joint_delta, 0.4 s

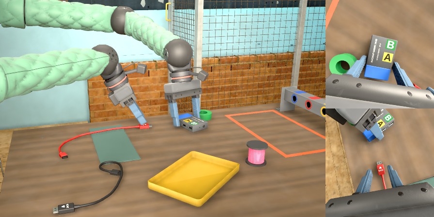R joints 79 27 -89 104 -124 68 -128, 807 81 34, 43 26 -87, 51 -86 0, 41. L joints 84 36 -92 85 82 -70 14, 932 151 17, 19 -14 -97, -58 -81 0, 71. Torso joints 640. Camera 1228 -874 403, -33 89 -31, 94 34 0

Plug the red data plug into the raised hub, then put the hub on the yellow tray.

R490500494495488490500500 L502520492525500505506500 T501
